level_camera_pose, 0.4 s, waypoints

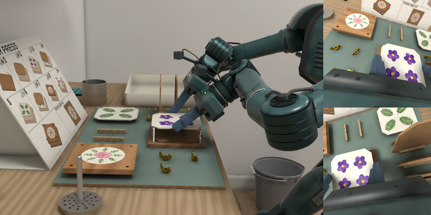R 46 321 1113, -56 83 1, 1 -1 100, 0. L 49 322 963, -76 65 -1, -1 1 100, 0. Base. Camera 392, 1 27 96, 100 -2 0
R511580528444583501501499600000 L512580491424565499499501600000 B500500500

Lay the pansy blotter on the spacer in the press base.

R511587528444583499499500600000 L512587491424565501501500600000
